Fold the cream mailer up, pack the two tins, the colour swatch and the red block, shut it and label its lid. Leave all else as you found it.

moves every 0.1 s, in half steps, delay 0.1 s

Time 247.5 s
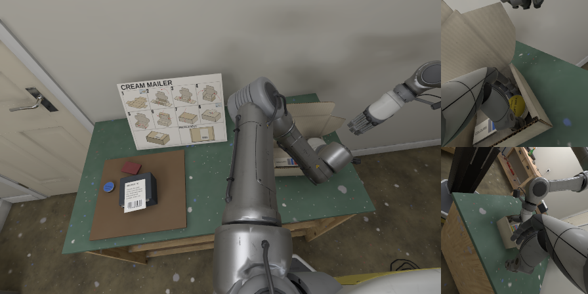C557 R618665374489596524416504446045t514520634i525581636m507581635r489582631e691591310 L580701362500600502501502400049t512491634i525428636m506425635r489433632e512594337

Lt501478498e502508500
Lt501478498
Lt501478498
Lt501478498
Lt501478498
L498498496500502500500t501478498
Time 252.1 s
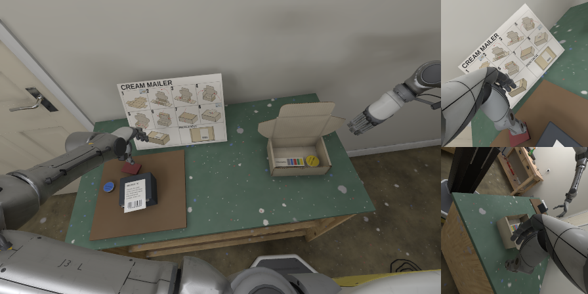C557 R618665374489596524416504446045t514520634i525581636m507581635r489582631e691590310 L408666357501600503477503403085t510499634i525398636m506398635r489398631e411566259

L397558493
L427546494500504500500
L471518495
hold
L506494497
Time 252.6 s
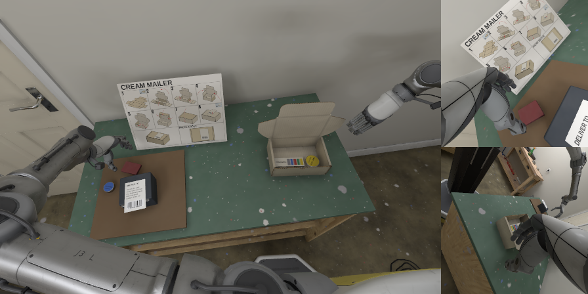C557 R618664374490596524416504446045t514520634i525581636m507581635r489582631e691590310 L389677356501600502474503404085t510499634i525398636m506398635r489398631e410579265

hold
hold
hold
hold
hold
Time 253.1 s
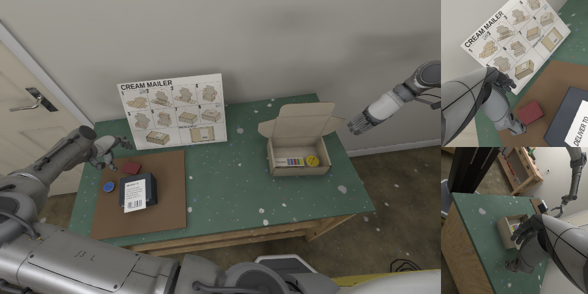C557 R618664374490596524416504446045t514520634i525581636m507581635r489582631e691590310 L389677356501600502474502403085t510499634i525398636m506398635r489398631e410579265

hold
L500536500t500499500i500502500m500502500r500502500
L498574502t501496500i500505500m500505500r500505500
L500592504e503576526
L500586502t501496500i500505500m500505500r500505500e502578514
L502562498t501496500i500505500m500505500r500505500e503562508
